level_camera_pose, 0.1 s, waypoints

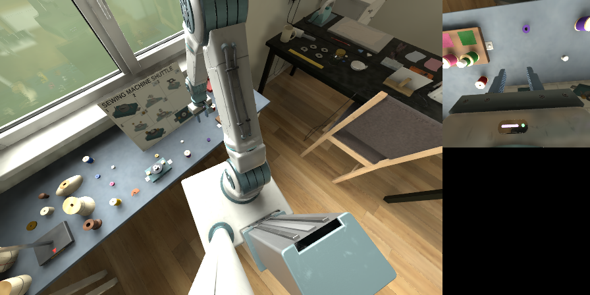R -100 650 485, 0 100 1, -74 1 -67, 44. Base. Camera 764, 0 91 43, 100 0 0
R475663371500600501426501433044 B500500500

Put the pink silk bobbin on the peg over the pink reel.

R459664359499600500426500433044
